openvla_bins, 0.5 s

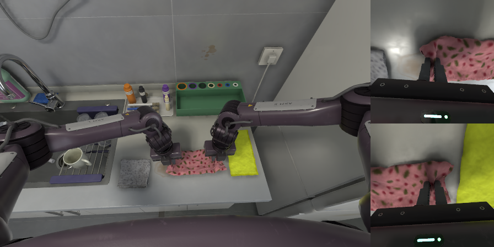R 128 146 747, -1 56 83, 100 -4 4, 10. L -58 159 740, 13 55 83, 99 -12 -8, 8. Base. Camera 722, 0 -56 -83

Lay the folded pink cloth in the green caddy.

129 110 117 144 122 134 19 127 109 117 144 123 128 16 128 128 128
